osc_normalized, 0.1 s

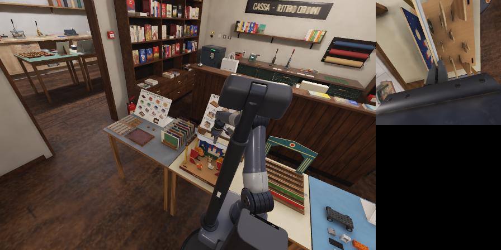R 431 329 220, 0 0 -100, -100 3 0, 3. Base. Camera -453 137 972, 73 36 -58, 49 -87 9

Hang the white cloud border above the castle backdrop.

[0.000, 0.000, 0.000, 0.000, 0.000, 0.000, 0.71, 0.000, 0.000, 0.000]
